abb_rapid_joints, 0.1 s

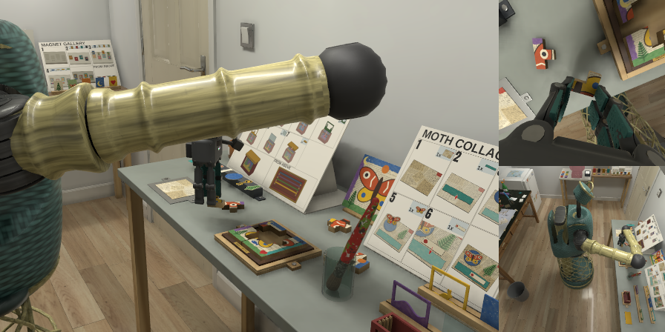R joints 103 35 73 127 93 76 -43, 543 -24 878, 0 0 -100, -73 -68 0, 38. Torso joints 585. Camera -67 -1032 1355, 56 76 -33, 81 -59 1
MoveAbsJ [103.2,34.9,72.8,127.0,93.1,76.0,-42.9], vmax, fine, tool0;
g_MoveTo 38.3;
Set_torso [585.2];

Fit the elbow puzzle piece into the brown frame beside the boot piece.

MoveAbsJ [104.3,37.5,71.5,127.3,93.3,75.6,-27.4], vmax, fine, tool0;
g_MoveTo 32.5;
